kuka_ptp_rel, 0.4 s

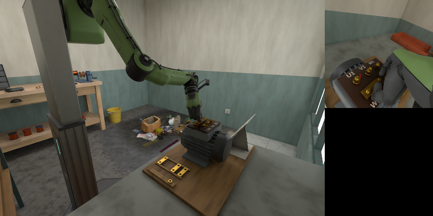R joints 1 36 77 -106 148, 301 -545 189, 6 -30 -95, -89 -45 9, 9, tips 17 30 106, 18 64 108, 7 44 73, -10 41 64. Torso joints 944. Base. Camera -271 -861 469, 68 66 -32, 70 -72 -1

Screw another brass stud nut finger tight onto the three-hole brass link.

PTP_REL {A1 -12.78, A2 5.29, A3 12.41, A4 14.06, A5 -27.97}
GRIP(9.6)
SET_ring({ring_x 0.0, ring_y -0.5, ring_z 1.0})
